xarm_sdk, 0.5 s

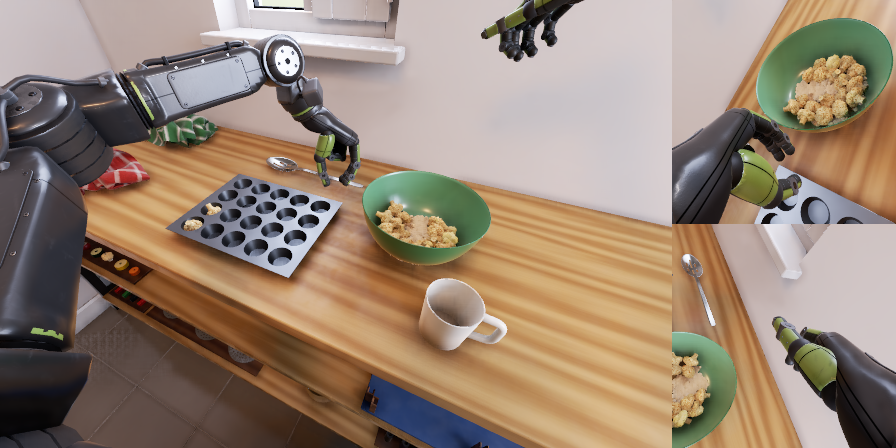R 622 -136 334, 0 -1 -100, 87 49 -1, 0, tips 64 96 80, 23 81 105, 5 84 111, -13 78 105, -32 69 91. L 554 144 135, -17 3 -98, -63 77 13, 23, tips 16 -28 124, 24 -66 125, 7 -66 125, -10 -40 66, -22 -39 59. Base. Head 15 42. Camera 104 22 436, 72 19 -67, 26 -97 0
right.set_servo_cartesian([622.3, -136.4, 334.3, -179.6, 0.2, 119.5])
right.set_gripper_position(0)
right.move_thumb(64.3, 96.0, 79.9)
right.move_index(22.9, 80.7, 105.2)
right.move_middle(5.1, 84.2, 110.7)
right.move_ring(-13.0, 78.4, 105.3)
right.move_little(-31.9, 68.9, 90.8)
left.set_servo_cartesian([553.6, 143.6, 135.2, 172.4, -6.6, -139.9])
left.set_gripper_position(205)
left.move_thumb(15.6, -27.6, 124.3)
left.move_index(23.8, -65.5, 124.9)
left.move_middle(6.7, -66.1, 125.0)
left.move_ring(-9.9, -40.4, 65.8)
left.move_little(-21.7, -38.9, 59.2)
base.move(0.0, 0.0, 0.0)
head.move(15.0, 42.0)

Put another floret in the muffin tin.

right.set_servo_cartesian([622.3, -137.4, 334.3, -179.6, 0.2, 119.5])
right.move_thumb(64.3, 95.2, 79.3)
right.move_index(22.9, 80.8, 105.2)
right.move_middle(5.1, 84.4, 110.8)
right.move_ring(-13.0, 78.6, 105.3)
right.move_little(-31.9, 69.0, 90.9)
left.set_servo_cartesian([566.7, 37.2, 119.1, 170.4, -10.0, -150.4])
left.set_gripper_position(209)
left.move_thumb(15.7, -26.9, 124.3)
left.move_middle(6.7, -66.0, 125.0)
left.move_ring(-9.9, -40.5, 66.0)
left.move_little(-21.5, -38.9, 59.2)
base.move(0.0, 0.2, 0.0)
head.move(14.8, 42.0)
